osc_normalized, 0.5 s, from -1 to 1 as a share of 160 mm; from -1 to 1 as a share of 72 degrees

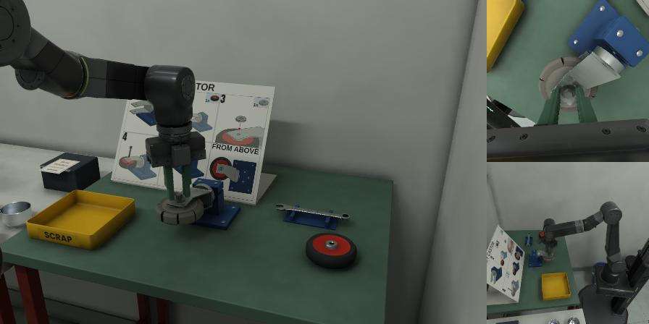R 564 13 107, 0 0 -100, 84 -55 0, 23. Base. Camera -78 -539 518, 79 48 -38, 52 -85 0

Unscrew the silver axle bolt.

[0.000, 0.002, 0.001, 0.000, 0.001, -0.004, 1.00, 0.000, 0.000, 0.000]
